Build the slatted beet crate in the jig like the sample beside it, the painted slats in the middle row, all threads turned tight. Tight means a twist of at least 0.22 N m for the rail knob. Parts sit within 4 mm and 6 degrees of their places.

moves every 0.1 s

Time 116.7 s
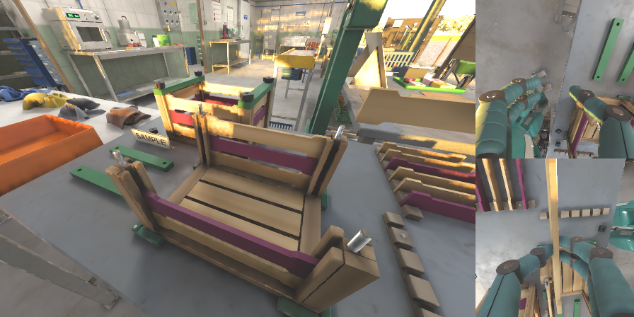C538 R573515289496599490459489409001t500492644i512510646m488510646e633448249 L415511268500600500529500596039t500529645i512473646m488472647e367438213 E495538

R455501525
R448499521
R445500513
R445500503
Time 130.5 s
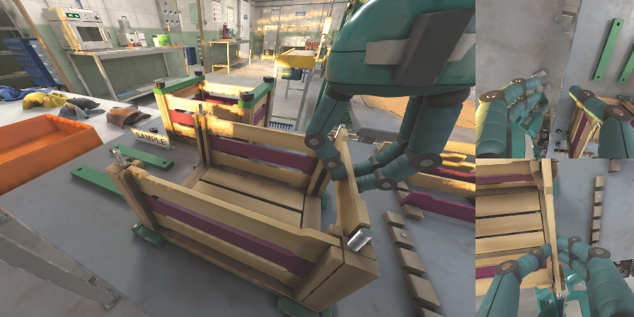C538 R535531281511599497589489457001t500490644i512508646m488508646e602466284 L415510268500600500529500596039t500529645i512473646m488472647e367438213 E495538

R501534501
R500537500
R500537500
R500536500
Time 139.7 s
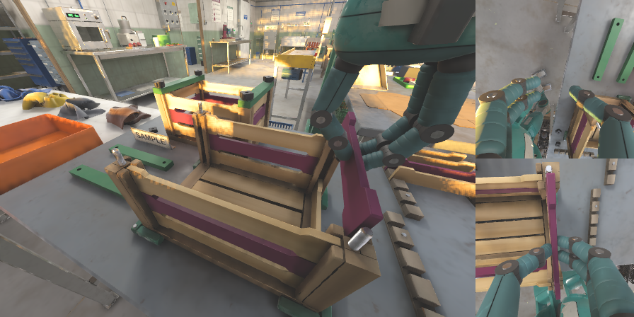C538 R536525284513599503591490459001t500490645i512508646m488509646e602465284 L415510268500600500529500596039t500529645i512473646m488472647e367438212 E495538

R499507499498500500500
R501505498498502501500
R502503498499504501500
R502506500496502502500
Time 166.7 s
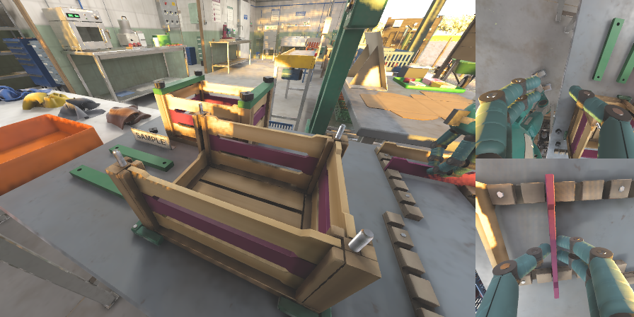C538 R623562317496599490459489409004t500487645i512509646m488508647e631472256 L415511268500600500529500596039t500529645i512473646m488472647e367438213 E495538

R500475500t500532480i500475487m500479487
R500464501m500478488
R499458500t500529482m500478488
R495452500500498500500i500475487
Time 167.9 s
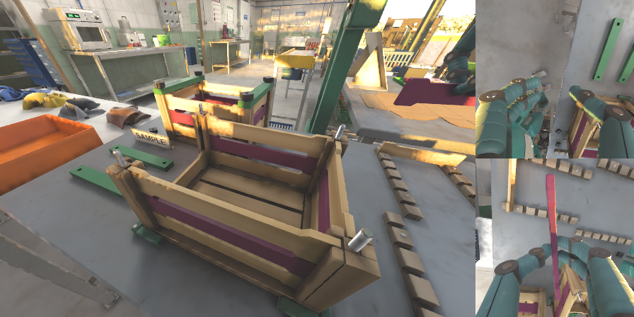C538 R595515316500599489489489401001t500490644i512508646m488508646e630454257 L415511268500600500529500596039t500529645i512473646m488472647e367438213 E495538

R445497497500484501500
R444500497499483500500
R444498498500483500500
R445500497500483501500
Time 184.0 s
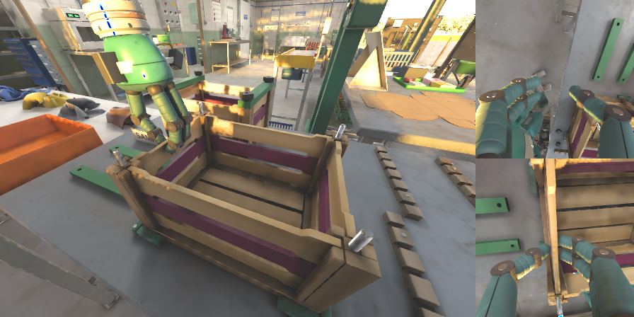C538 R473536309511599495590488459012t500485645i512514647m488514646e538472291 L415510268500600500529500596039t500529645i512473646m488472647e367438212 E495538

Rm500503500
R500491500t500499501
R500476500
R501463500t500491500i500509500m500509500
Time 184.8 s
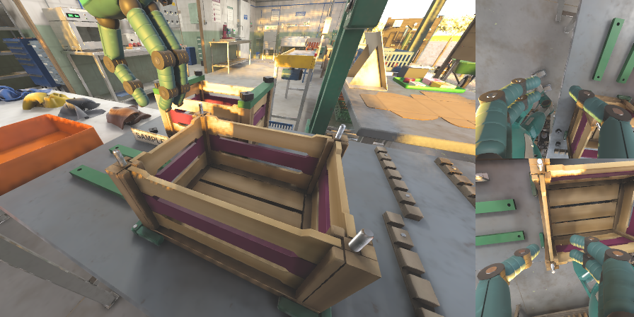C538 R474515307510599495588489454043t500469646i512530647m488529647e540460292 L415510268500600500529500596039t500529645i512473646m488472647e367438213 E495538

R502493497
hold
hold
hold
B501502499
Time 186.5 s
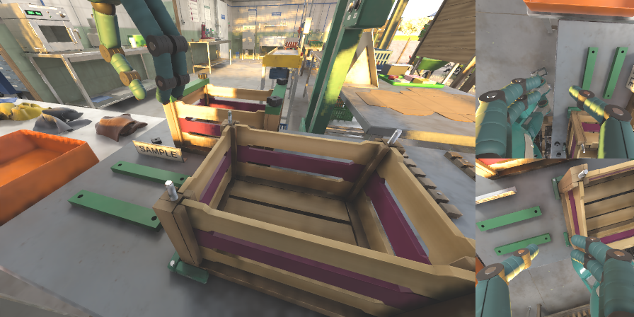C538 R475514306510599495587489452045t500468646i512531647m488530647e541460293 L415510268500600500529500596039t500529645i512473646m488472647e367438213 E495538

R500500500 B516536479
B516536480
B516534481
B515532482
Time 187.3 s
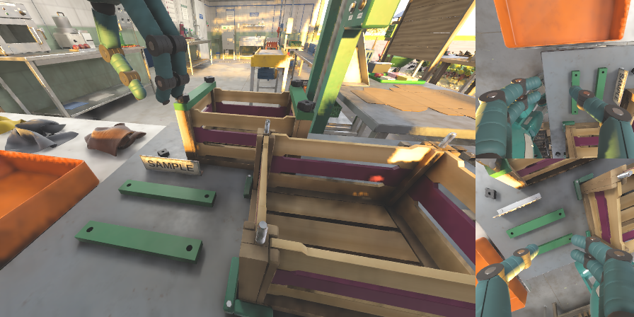C538 R475514306510599495587488452045t500468646i512531647m488530647e541459293 L415510268500600500529500596039t500529645i512473646m488472647e367438213 E495538

B507515492
B504510494
B502505497
hold
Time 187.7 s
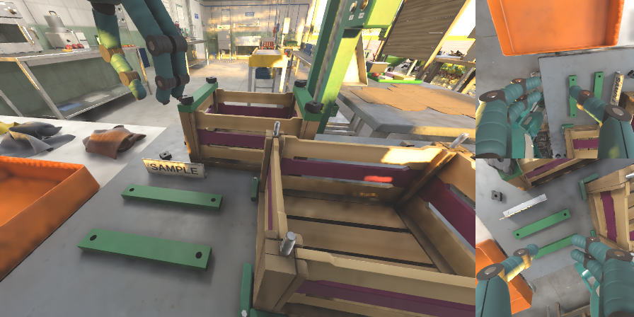C538 R475514306510599495587488452045t500468646i512531647m488530647e541459293 L415511268500600500529500596039t500529645i512473646m488472647e367438212 E495538

B500501500
B501502499
B501502498
B501503498
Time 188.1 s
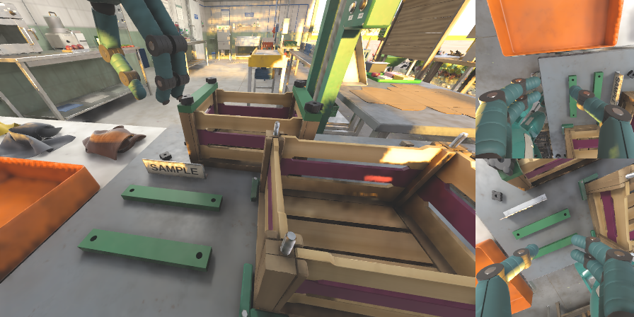C538 R475514306510599495587489452045t500468646i512531647m488530647e541459293 L415510268500600500529500596039t500529645i512473646m488472647e367438212 E495538

B502504498
B503505497
B503506497
B502507497
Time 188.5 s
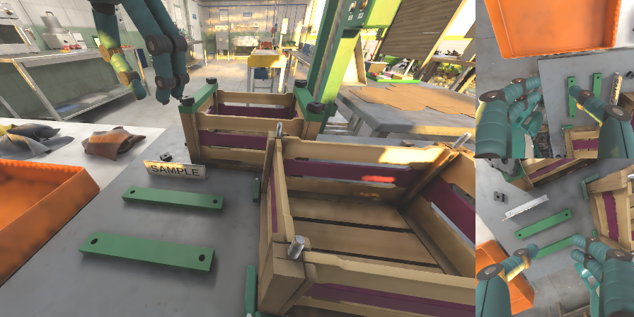C538 R475514306510599495587489452045t500468646i512531647m488530647e540459293 L415510268500600500529500596039t500529645i512473646m488472647e367438212 E495538

B503507496
B503507496
B503508496
B504509495
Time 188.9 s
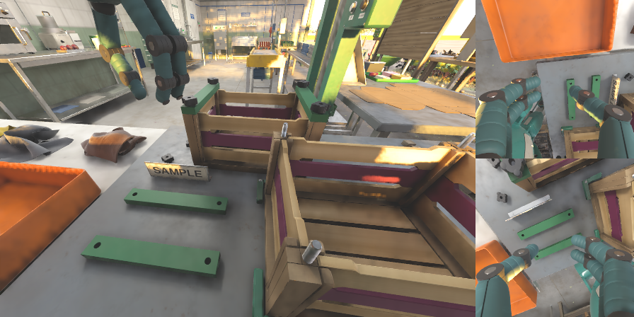C538 R475514306510599495587489452045t500468646i512531647m488530647e540459293 L415510268500600500529500596039t500529645i512473646m488472647e367438212 E495538

B504509494
B504509495
B504509495
B504509495
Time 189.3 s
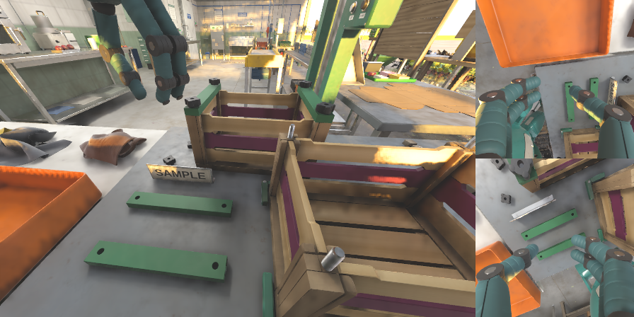C538 R475514306510599495587489452045t500468646i512531647m488530647e541459293 L415510268500600500529500596039t500529645i512473646m488472647e367438213 E495538

B504510494
B505510494
B505510495
B504510495
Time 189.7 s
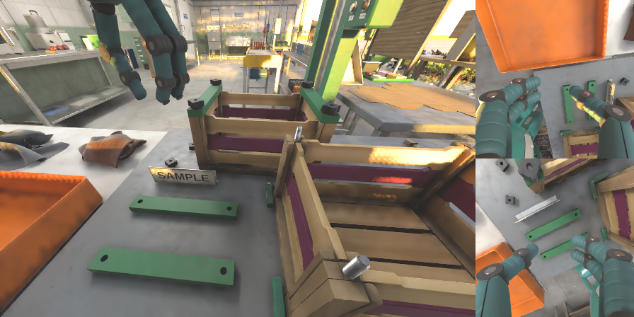C538 R475514306510599495587489452045t500468646i512531647m488530647e541459293 L415510268500600500529500596039t500529645i512473646m488472647e367438212 E495538

B504509495
B504509495
B504509495
B504508495
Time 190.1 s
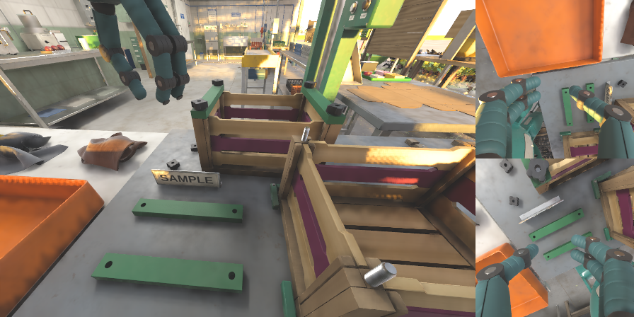C538 R475514306510599495587489452045t500468646i512531647m488530647e541459293 L415510268500600500529500596039t500529645i512473646m488472647e367438213 E495538

B503508495
B503508496
B503507496
B503506497
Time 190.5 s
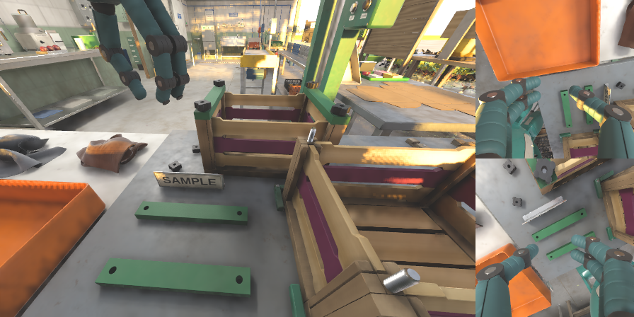C538 R475514306510599495587489452045t500468646i512531647m488530647e541459293 L415510268500600500529500596039t500529645i512473646m488472647e367438213 E495538

B502505497
B502505497
B502504497
B502503498
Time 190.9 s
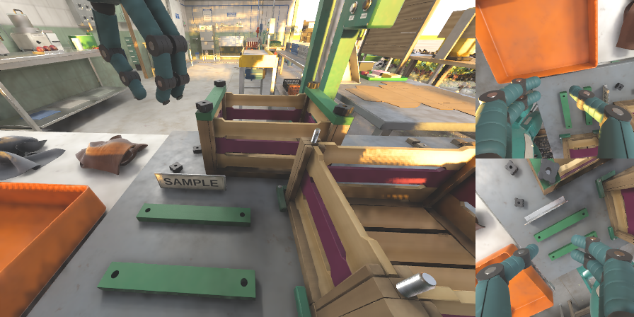C538 R475514306510599495587489452045t500468646i512531647m488530647e541459293 L415510268500600500529500596039t500529645i512473646m488472647e367438213 E495538

B501502499
hold
B500501500
hold
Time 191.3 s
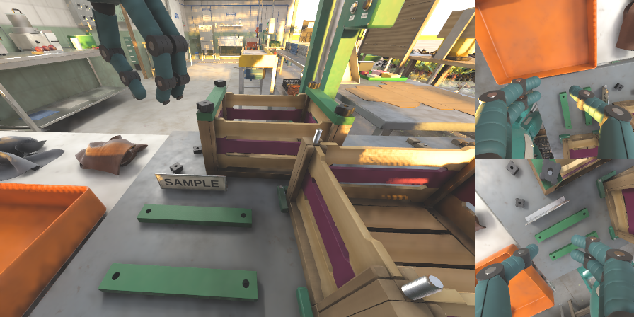C538 R475514306510599495587489452045t500468646i512531647m488530647e540459293 L415510268500600500529500596039t500529645i512473646m488472647e367438213 E495538

hold
hold
hold
hold
hold
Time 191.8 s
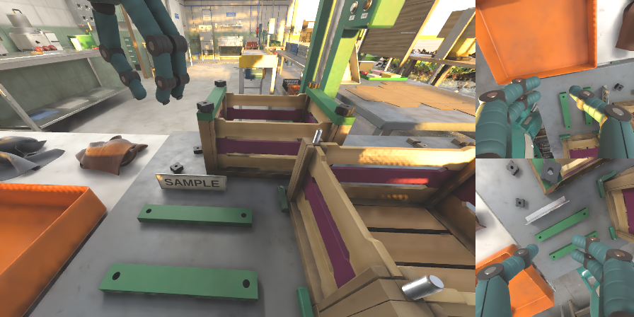C538 R475514306510599495587489452045t500468646i512531647m488530647e541459293 L415510268500600500529500596039t500529645i512473646m488472647e367438213 E495538

hold
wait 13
E487499
E460496
E426493
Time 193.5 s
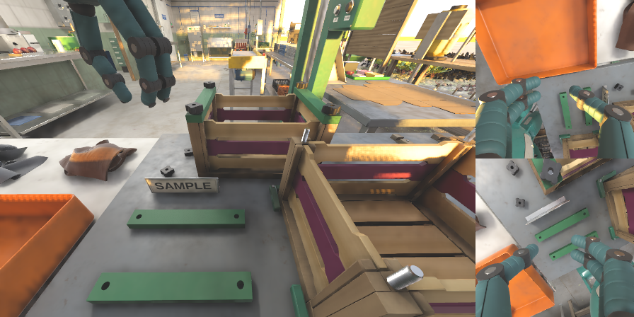C538 R467514303511599496591489460045t500468646i512531647m488530647e534460296 L412511260500600500520500598039t500529645i512473646m488472647e369438200 E490538

E398490
E384489
E388489
E409492
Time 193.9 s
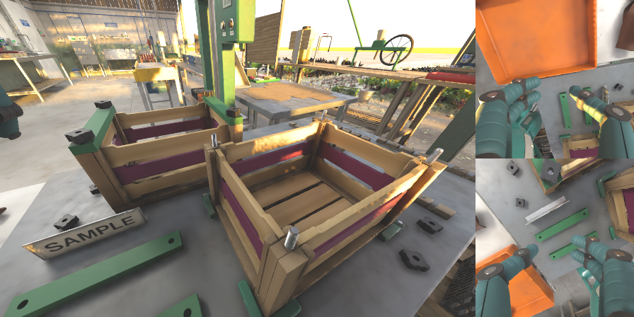C535 R436515279511599501599489507045t500468646i512531647m488530647e499461303 L407512215500600500473500596039t500529645i512473646m488472647e396439142 E462535

E443495
hold
hold
hold
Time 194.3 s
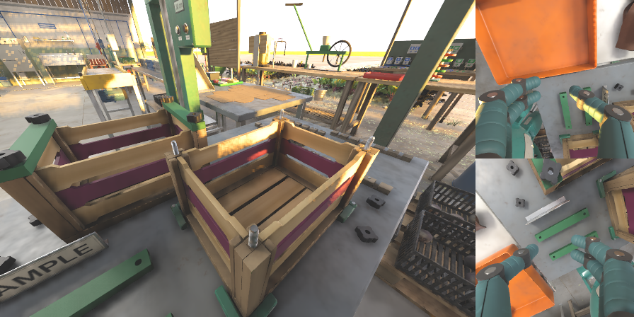C535 R429515269511599502597489520045t500468646i512531647m488530647e488461302 L409512201500600500460500591039t500529645i512473646m488472647e408440128 E454534

hold
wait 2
R505510500500509501500
R510522500500519502500
R515533500500527503500
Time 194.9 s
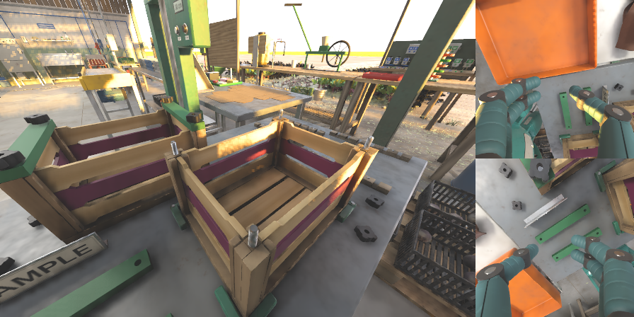C535 R431520269510600501599490507045t500468646i512531647m488530647e490464304 L409512201500600500459500591039t500529645i512473646m488472647e409440127 E454534

R518538500500532503500
R520541500500535503500
R520541499501536503500
R520541499501536503500
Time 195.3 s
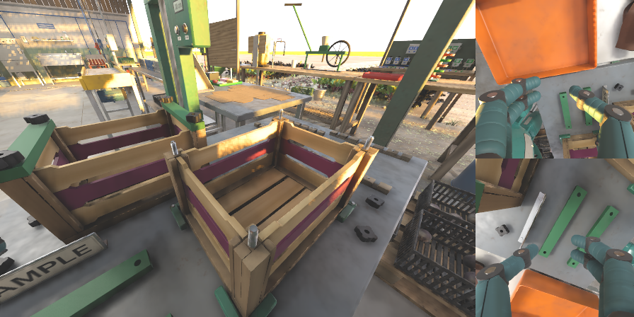C535 R439538268505600499590495458045t500468646i512531647m488530647e497475312 L409512201500600500459500591039t500529645i512473646m488472647e409440127 E454534

R519540499501534503500
R516534500501529502500
R512526500501523502500
R506514500501513501500
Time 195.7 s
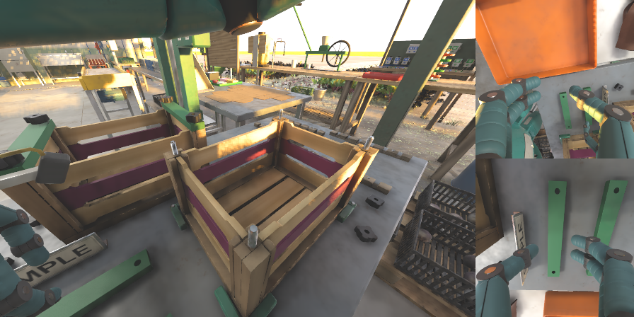C535 R446553268500600500564500423045t500468646i512531647m488530647e503484315 L409512201500600500459500591039t500529645i512473646m488472647e409440127 E454534

R502504499
hold
R500500500
R500502501
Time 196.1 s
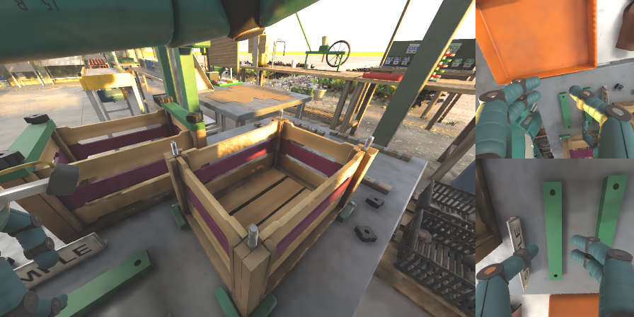C535 R447554268500600500561500421045t500468646i512531647m488530647e503485315 L409512201500600500459500591039t500529645i512473646m488472647e409440127 E454534

R500512501
R501523501500501500500
R501529500
R500528500500501500500t500504500i500496500m500496500
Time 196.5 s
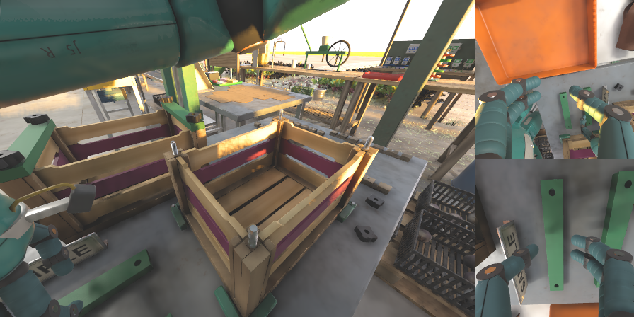C535 R447562268500600500560500420045t500468646i512531647m488530647e504490314 L409512201500600500459500591039t500529645i512473646m488472647e409440127 E454534

R500525500t500512500i500488500m500488500
R500520500t500512500i500488500m500488500
R500511500t500503499i500497499m500498499
R501504500t500512495i500491497m500492497
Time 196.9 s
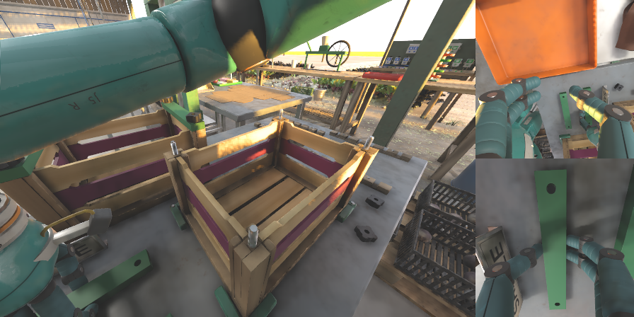C535 R447571268500600500560500420029t500476646i512523647m488522647e504494312 L409512201500600500459500591039t500529645i512473646m488472647e409440127 E454534

Rt500524489i500483493m500483493
Rt500531485i500477491m500477491
Rt500529486i500477491m500477491
Rt500529486i500476491m500476491
R500498500
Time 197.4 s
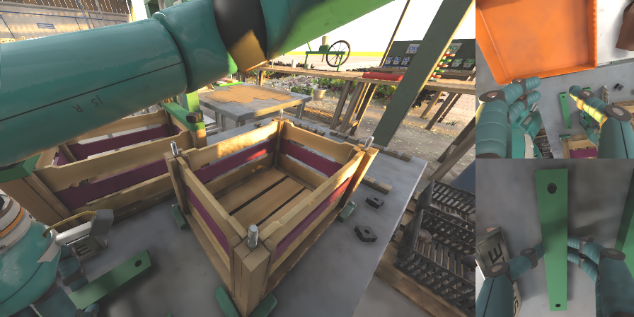C535 R448571268500600500560500420025t500479644i512522646m488522646e504494312 L409512201500600500459500591039t500529645i512473646m488472647e409440127 E454534

R500487500
R502476498500498500500
R512473492500492500500
R523475485500486500500
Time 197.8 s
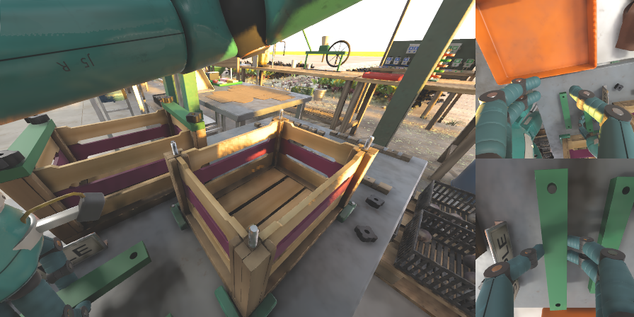C535 R451561266500600500566500425025t500479644i512522646m488522646e504490314 L409512201500600500459500591039t500529645i512473646m488472647e409440127 E454534

R528479482500482500500
R529482481500481500500
R530483481500481500500
R529483482500481500500
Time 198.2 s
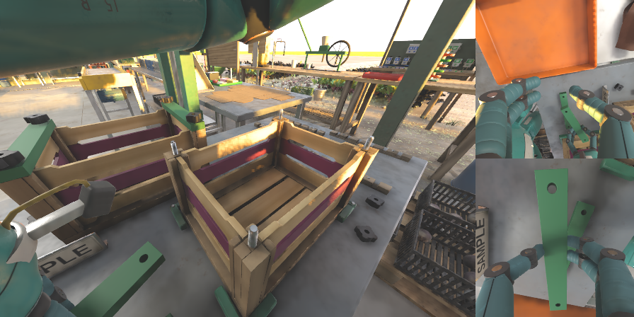C535 R464553257499600500585501447025t500479644i512522646m488522646e506486317 L409512201500600500459500591039t500529645i512473646m488472647e409440127 E454534

R527483485500481499500
R525483488500481499500
R522483493499481500500
R519483498499481500500
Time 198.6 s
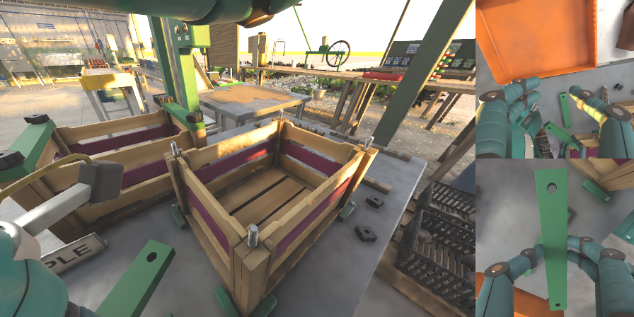C535 R473547253499600500596501470025t500479644i512522646m488522646e506481319 L409512201500600500459500591039t500529645i512473646m488472647e409440127 E454534

R516483503500481499500
R513483507500481500500
R510483512500481500500
R507484518500481500500
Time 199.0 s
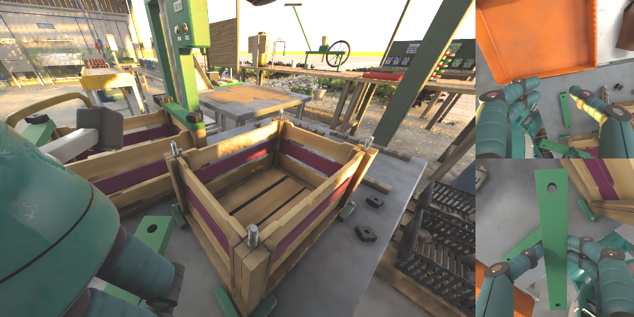C535 R479538257500600500600500503025t500479644i512522646m488522646e510475323 L409512201500600500459500591039t500529645i512473646m488472647e409440127 E454534

R504483523500481500500
R502483527500481500500
R499483531500482500500
R497483534500481500500
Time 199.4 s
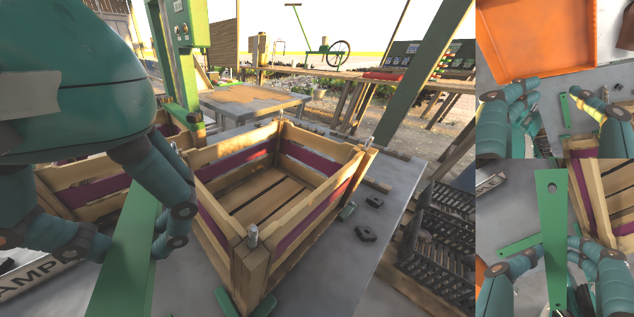C535 R480531269500600499595500531025t500479644i512522646m488522646e520467329 L409512201500600500459500591039t500529645i512473646m488472647e409440127 E454534

R496483535500481500500
R496483535501481500500e525482509
R496484532501482500500e522484507
R497487528500485500500e519488505
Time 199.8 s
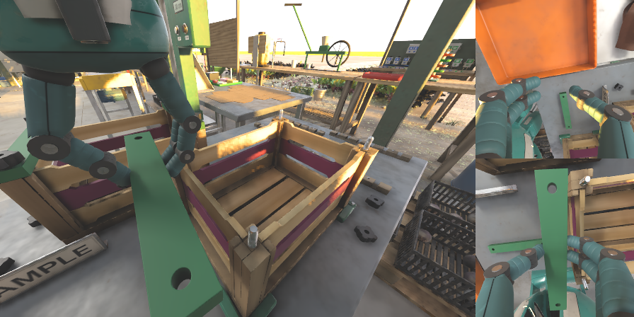C535 R479524284500600500583500555025t500479644i512522646m488522646e532460334 L409512201500600500459500591039t500529645i512473646m488472647e409440127 E454534

R499493517500491500500
hold
hold
hold
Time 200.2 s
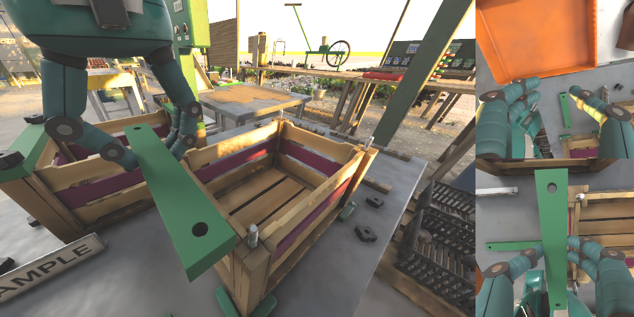C535 R479522286500600499580500560025t500479644i512522646m488522646e535458334 L409512201500600500459500591039t500529645i512473646m488472647e409440127 E454534

hold
R509500505500500499500
R518501509501500498500
R521503510
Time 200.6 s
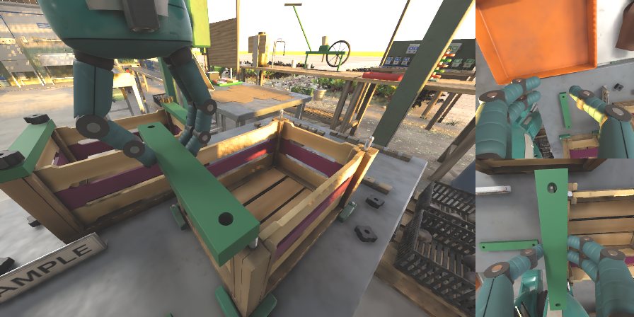C535 R484523289502600500580498560025t500479644i512522646m488522646e539458335 L409512201500600500459500591039t500529645i512473646m488472647e409440127 E454534

R518504509500499499500
R511506506500499499500
R504508502500500499500
R500509500
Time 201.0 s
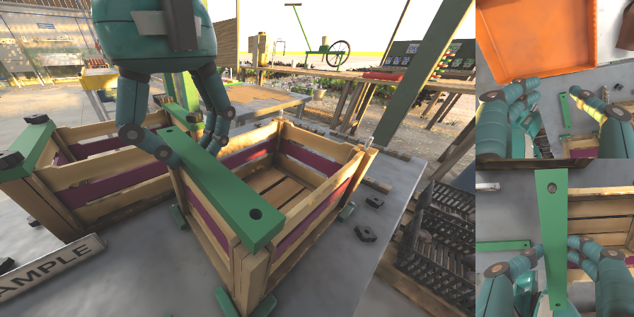C535 R488526291503600500580498560025t500479644i512522646m488522646e544459336 L409512201500600500459500591039t500529645i512473646m488472647e409440127 E454534

R499508500
R500504500
hold
hold
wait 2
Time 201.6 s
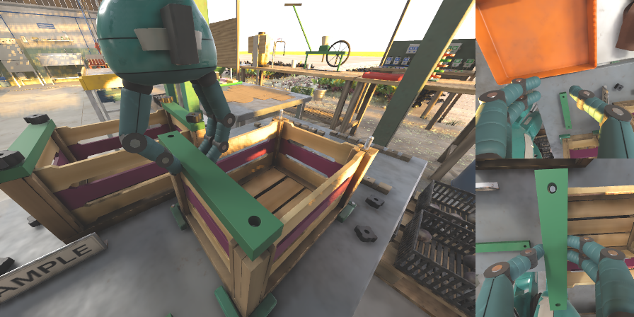C535 R488527291503600500580498560025t500479644i512522646m488522646e544460336 L409512201500600500459500591039t500529645i512473646m488472647e409440127 E454534

R500504500
R500509500t500522491i500481494m500481494
R500511500t500508497i500493498m500493498
R500510500t500499500i500501500m500501500
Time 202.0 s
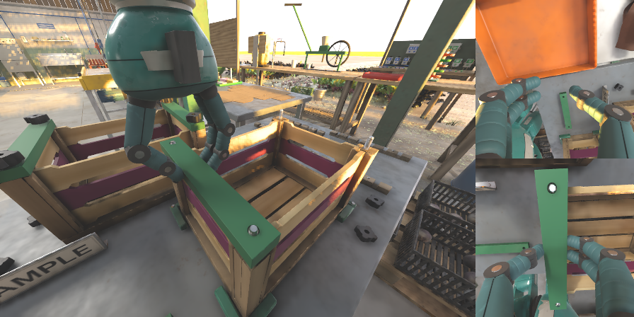C535 R488531291503600500580497560027t500478644i512522646m488522646e543462336 L409512201500600500459500591039t500529645i512473646m488472647e409440127 E454534

R500506500t500498500i500502500m500502500
Rt500497500i500503500m500503500
Rt500497500i500504500m500504500
Rt500495500i500504500m500504500
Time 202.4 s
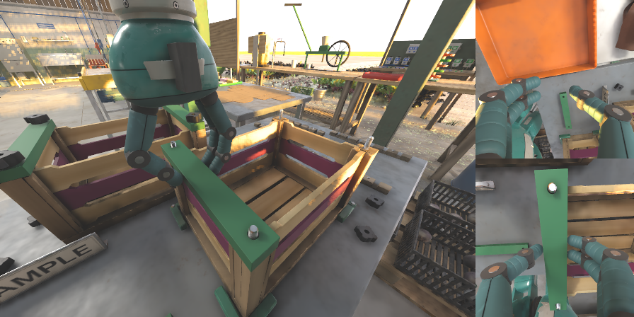C535 R488532291503600500580497560035t500474645i512526646m488526646e543463336 L409512201500600500459500591039t500529645i512473646m488472647e409440127 E454534

hold
R500497499t500497501i500502500
R499484499500501500500t500498501m500501500
R497474495500506500500t500497500i500503500m500503500
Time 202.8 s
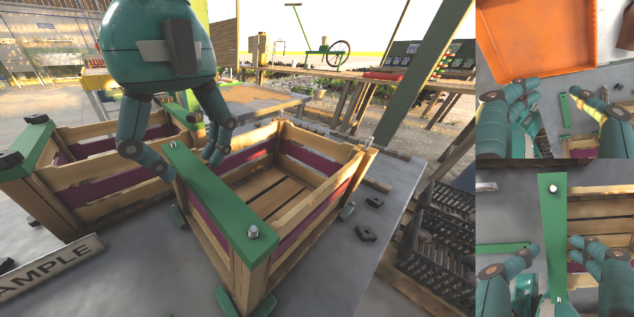C535 R487527290503600500581498559041t500470645i512529646m488528646e543461336 L409512201500600500459500591039t500529645i512473646m488472647e409440127 E454534

R491478480500521500500t500498500i500502500
R483488465500535500500t500498500e461494491
R478495457500542500500
R477499456500545500500
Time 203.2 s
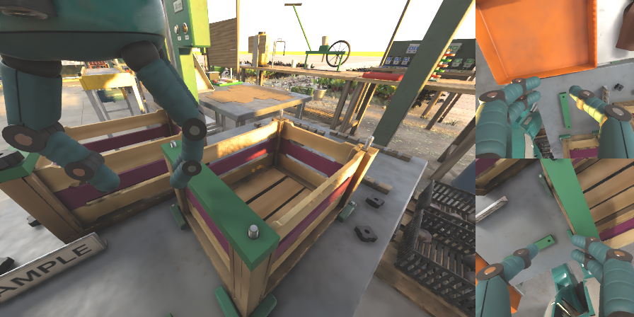C535 R480522275502600499599498510045t500468645i512530646m488531646e529458333 L409512201500600500459500591039t500529645i512473646m488472647e409440127 E454534

R478500456500546500500
R480500459500543501500
R484500467501535501500
R488501474500528500500
